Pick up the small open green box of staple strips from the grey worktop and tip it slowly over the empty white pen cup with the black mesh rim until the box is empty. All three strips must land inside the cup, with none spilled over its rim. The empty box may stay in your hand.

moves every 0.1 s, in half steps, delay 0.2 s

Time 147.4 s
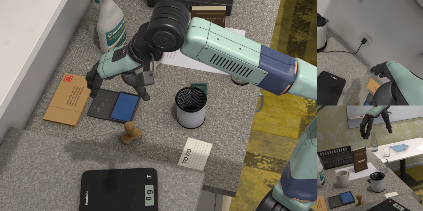C553 R472725433500600500401500516096t515488623i521606624m504606625r487607622l472604602e585711413

hold
Rm500498500
Ri498500500m500481499r500489501l500498501
Ri496500500m500456485r500458494l502476507
Ri495500500m502446462r502437467l506446496
Rm502461457r503451448l507440468
Ri498500500m502484471r502479458l505464455
Rl501490466
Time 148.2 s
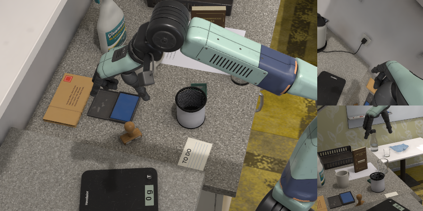C553 R472725433500600500401500516076t515488623i517605624m505552598r489548601l476560605e585711413

Rm500499494l500501485
Rt500501500i500499500m500500495r500501495
R503500506t500512501i500489501l501501497
R510502517t500515501i500487501
R521506540496500500500t500506501i500494501l500500499
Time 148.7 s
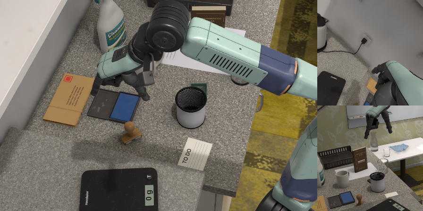C553 R472725433500600500401500516070t515489623i515604624m506544575r490540568l479539561e585711413

R533512563494498501500t500515501i500485501m500500498r500500498l500500498
R546520587492498501500t500507501i500493501m500500499r500500499l500500499
R556528600492498501500t501517500i501484500m500500498r500500498l500500498e536524550
R559538610490498501500t500496499i500503499m500500501r500500501l500500501
R559546612490496501500t500505499i500495499m500499500r500501500l501500500
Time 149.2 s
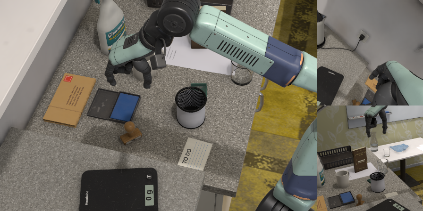C553 R478727445500600497401500515041t515509625i515585626m506544573r490540565l479539558e589713417

R559556610488496501500t499492499i499508499m500500502r500500502l500500502
R559562608488498501500m500500501r500500501l500500501
R556568604488498499500
R554570603488498499500
R551576599488496501500
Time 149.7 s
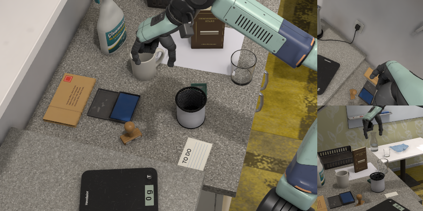C553 R491739469499599487401500512044t515506624i515587625m506544574r490540566l478539560e597720430

R551580597488496501500
R549586593488496501500
R546590589488496501500
R546594585486496502500
R543598582486496502500
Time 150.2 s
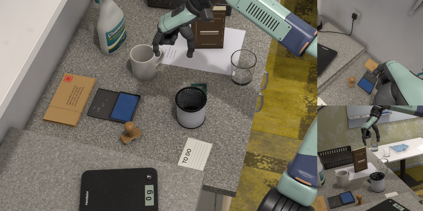C553 R503757491499597478400501510046t515505624i515588625m506544574r490540566l478539560e603731444

R541602580488498499500
R539606574488498501500
R536608570488498501500
R535612564488496501500
R531616559490496499500
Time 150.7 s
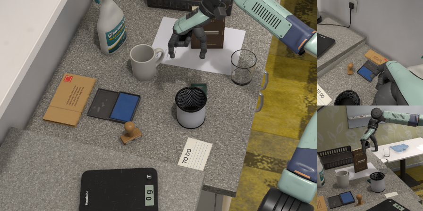C553 R513779508498595467400500507046t515505624i515588625m506544574r490540566l478539560e606746458

R528622553490496499500
R524624548490498501500
R518624538490498501500
R516618530
R510608521496498500500
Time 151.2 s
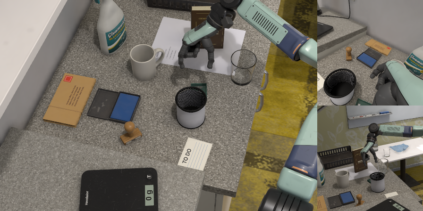C553 R519806521498591459400500504046t515505624i515588625m506543574r490540566l478539560e607763468

R508590513e495530513
R505574507e495514509
R502552504
R502536502
R500520500
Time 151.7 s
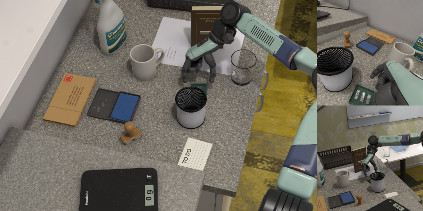C553 R521827524498590456400500503046t515505624i515588625m506544574r490540566l478539560e607773473

hold
hold
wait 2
R502504498
R501508494e500490498
R501512492e498484496
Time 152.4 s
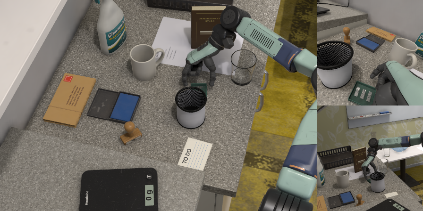C553 R521831524498590457400500504046t515505624i515588625m506544574r490540566l478539560e607775474

R501510492e498482496
R501510492498500500500e500490496
R503510492
R503512494
R502514496
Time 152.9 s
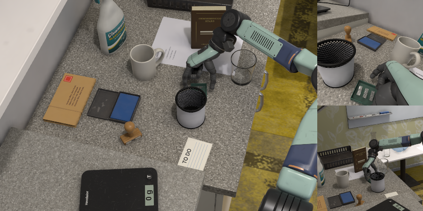C553 R521833523498590456400500504046t515505624i515588625m506543574r490540566l478539560e607773473

R500514500
R500514500
R500514500
R500514500
R500514500
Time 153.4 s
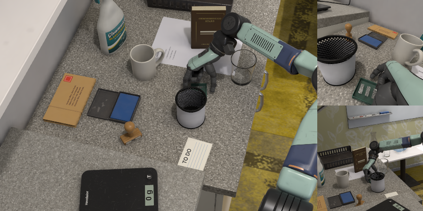C553 R522836522498590456400500503046t515505624i515588625m506543574r490540566l478539560e607774473

R500514500
R500514500
R500500500
hold
hold
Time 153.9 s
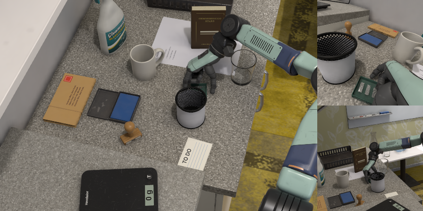C553 R522838522499590456400500503047t516504624i515588625m506544574r490540566l478539560e607775473

hold
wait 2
Rt500507500i500493500
R500500502
Ri500494500
Rt500505500i500494500
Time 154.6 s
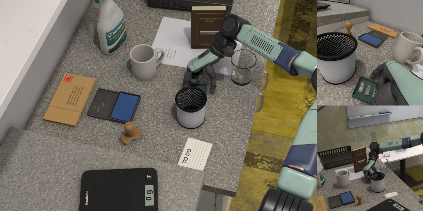C553 R522838522499590456400500503042t515507624i515584625m506544574r490540566l478539560e607775473

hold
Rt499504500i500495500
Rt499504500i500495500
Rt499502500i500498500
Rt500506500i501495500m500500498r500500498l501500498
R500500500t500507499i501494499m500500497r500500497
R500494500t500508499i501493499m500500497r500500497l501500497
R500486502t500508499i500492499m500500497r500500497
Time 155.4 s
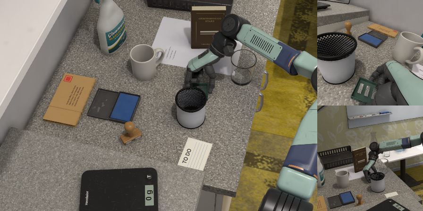C553 R522838522498590456400500503032t515513624i515577625m506543574r490540566l479539559e607775473

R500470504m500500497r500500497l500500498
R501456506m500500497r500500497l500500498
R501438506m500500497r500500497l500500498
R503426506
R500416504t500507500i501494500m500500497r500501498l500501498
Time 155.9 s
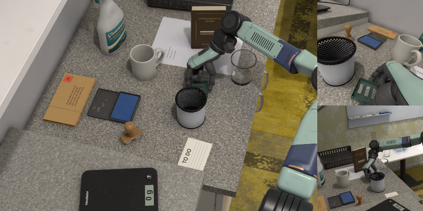C553 R522834523498590456400500503031t515514624i515576625m506544569r490540561l479539555e607773473

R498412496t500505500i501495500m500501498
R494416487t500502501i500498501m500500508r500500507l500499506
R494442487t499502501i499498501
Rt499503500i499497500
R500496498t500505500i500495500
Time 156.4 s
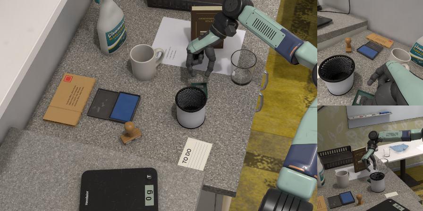C553 R522816523498590456400500504016t516524624i516566625m506544567r490540560l479540554e606765470

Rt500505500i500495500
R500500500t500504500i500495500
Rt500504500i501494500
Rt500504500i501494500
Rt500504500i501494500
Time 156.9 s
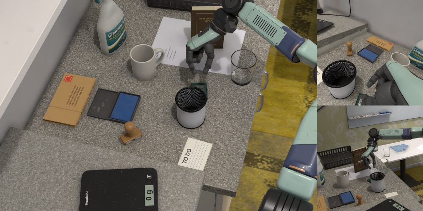C553 R521812522498590456400500503008t515529624i515561626m506544574r490540566l478539559e606763470

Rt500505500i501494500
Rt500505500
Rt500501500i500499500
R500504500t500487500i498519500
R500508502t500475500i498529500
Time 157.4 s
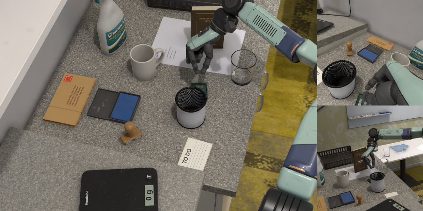C553 R521812522498590456400500503000t515536624i517552626m506544574r490540566l478539559e606764470

R502518502t500472500i499529500
R502528504500498500500i500521499
R502538504
R502546504
R502548502502498500500
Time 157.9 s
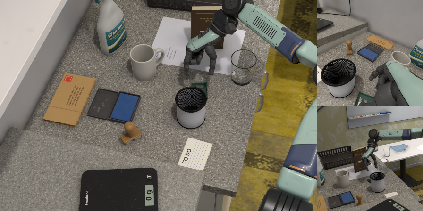C553 R522815522498590456400500503041t515508625i515584626m506544574r490540566l478539559e606765470

R502550502
R500546502500496500500
R500542502
R500534500500498500500
R502528500
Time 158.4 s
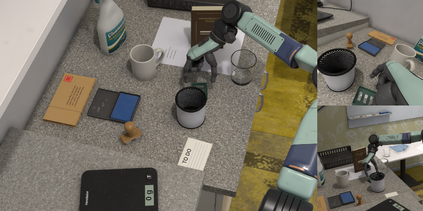C553 R522825523499590456400500502046t515505625i515589625m506544574r490540566l478539559e606770472

R500520500
R500514500
hold
R500504500
hold
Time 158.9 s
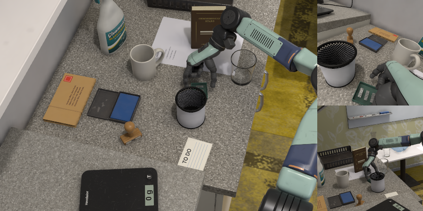C553 R522831523500590456400500501046t515505625i515589625m506544574r490540566l478539559e606773473

hold
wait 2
R500504500500498500500
R500508500
R500512500
R500514500
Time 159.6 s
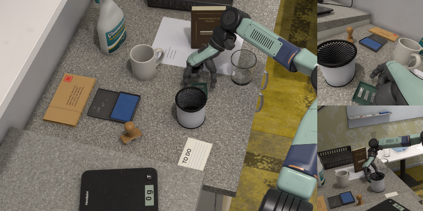C553 R522832523500590456400500500046t515505625i515589625m506544574r490540566l478539559e606773473

R500514500
R500514500
R500514500
R500514500
R500514500e496496500
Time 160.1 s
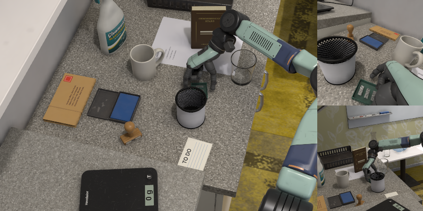C553 R522835523500590456400500500046t515505625i515589625m506544574r490540566l478539559e606775474

R500514500e492488499
R500514500e490484499
R500514500e492490501
R500514500
R500500500
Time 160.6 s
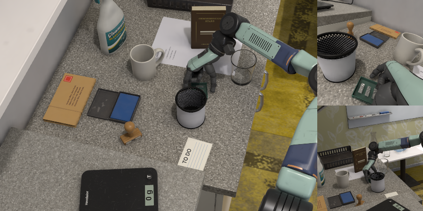C553 R522838523500590456400500500046t515505625i515589625m506544574r490540566l478539559e605774474

Rt498501500i499500500
hold
hold
hold
hold
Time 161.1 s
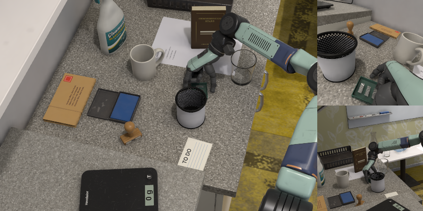C553 R522838523500590456400500500046t515505624i515588625m506544574r490540566l478539559e605773474

Rt499505500i500495500e504508502
R500500502
Rt500504500i500495500
Rt500504500i500495500
Rt500504500i500495500
Ri500495500
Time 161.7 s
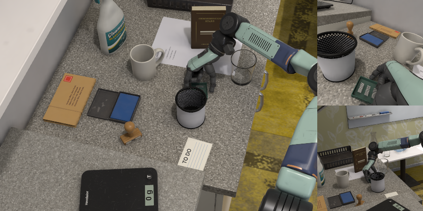C553 R522838523500590456400500500040t515508624i515583625m506544574r490540566l478539559e605774474

Rt499504500i500495500
Rt499504500i500495500
Ri500495500
Rt500502500i500498500
Rt500506499i501494499m500500498r500500498l501501498
Rt500507499i501493499m500500497r500500497
Rt500509499i501492499m500500497l501500497
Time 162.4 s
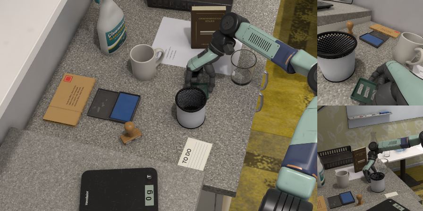C553 R522838523500590456400500500033t515512625i515576626m506544574r490540566l478539559e605774474

Rm500500497r500500497l500500498
Rm500500497r500500497l500500498
R500500500t500508500m500500497r500500497l500500498
R500494502
R500486502m500500497r500501498l500501498
R500470504
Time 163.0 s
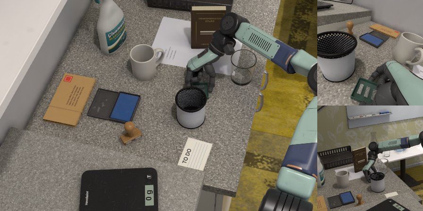C553 R522838523500590456400500500031t515513624i515575625m506544568r491540561l479539555e605774474

R503456506
R503438508m500501499r499501499l500501499
R503424506
R498414502
R497410494
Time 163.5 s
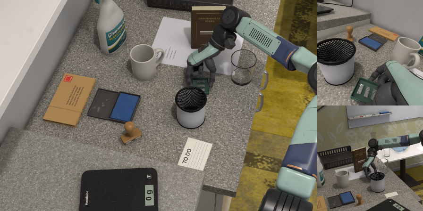C553 R522831524500590456400500500032t515513625i515575625m506544565r490541558l479541553e604771473

R494414485
R489418471
R481432454
R475446440e512450466
R472468429
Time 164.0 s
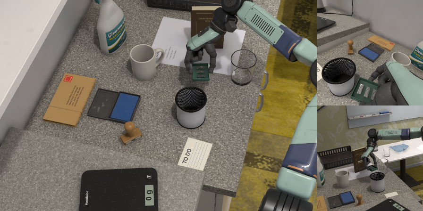C553 R522812522500590456400500500032t515513625i515575625m506545565r490542558l478541553e604762470

R471484425
R474502432
R480510444
R486514461t501508499i500492499r500501499
R489510475
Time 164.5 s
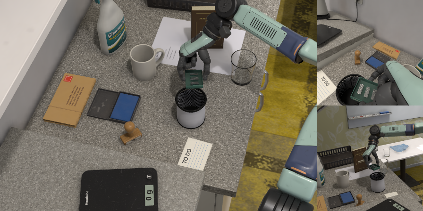C553 R516804507500590456400500500032t515513625i515575625m506545565r490542558l478541553e607753463

R495506489
hold
hold
hold
R500498500504498500500
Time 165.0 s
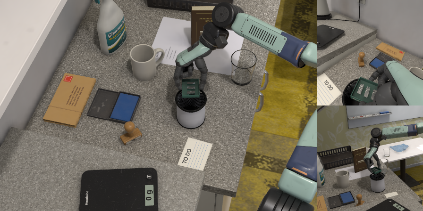C553 R513806502500590456400500500032t516513624i515576625m506545565r490542557l478541552e609752461

R500496500508498499500
R498494498518496500500
R500492496526494501500
R498490496534492502500
R499490494538490502500
R497490494542488501500
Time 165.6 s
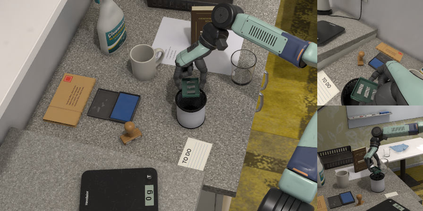C553 R513806502501594465400500498032t516514624i515576625m506545565r490542557l478541552e609750459

R499492494543488503500
R500494496543490503500
R500496496543490505500
R497498494543490505500
R499500494543490507500
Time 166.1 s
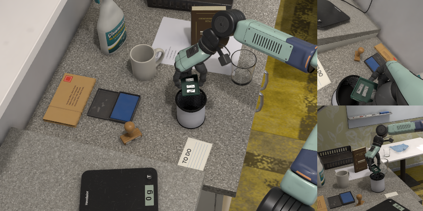C553 R513804502501600496401501489032t516513624i515576625m506545565r490542557l478541552e613744451

R499500494543490507500
R501500494541490507500
R501500492541490507500
R501502492541490509500
R501504492541490509500
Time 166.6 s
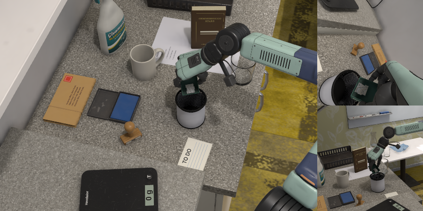C553 R512804502495596529402501482032t516513624i515576625m506545565r490542557l478541552e619740442

R501506492541492509500
R501504490542492511500
R503504488542492511500
R503504488542490511500
R503506488542492511500
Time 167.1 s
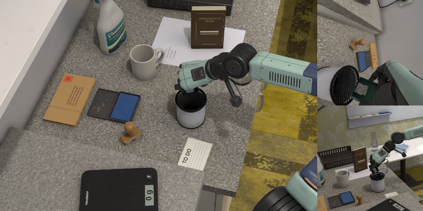C553 R512804501486581557403501475032t516514624i515576625m506545565r490542557l478541552e625739433

R505506487540492512500
R505506487536494512500t499507499
R505504487534494512500
R505504487529494511500
R505504489527494509500
